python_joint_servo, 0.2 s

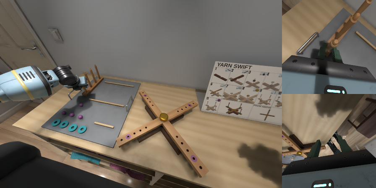R joints 119 76 -71 109 112 -111 -93, 393 -393 231, -16 18 -97, -73 -68 0, 56. L joints 113 71 -96 93 54 -59 63, 604 533 80, 54 30 -79, 48 -88 -1, 20. Torso joints 400. Base. Head 14 43. Camera 197 20 490, 71 17 -68, 24 -97 0
right.servo_j([2.080, 1.328, -1.234, 1.905, 1.961, -1.939, -1.626])
right.gripper.move(0.056)
left.servo_j([1.974, 1.239, -1.678, 1.620, 0.945, -1.026, 1.099])
left.gripper.move(0.020)
torso.move(0.400)
base.move(0.000, 0.000, 0.000)
head.move(0.240, 0.748)

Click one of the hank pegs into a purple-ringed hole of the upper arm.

left.servo_j([1.975, 1.241, -1.678, 1.623, 0.945, -1.027, 1.099])
left.gripper.move(0.000)
head.move(0.237, 0.746)
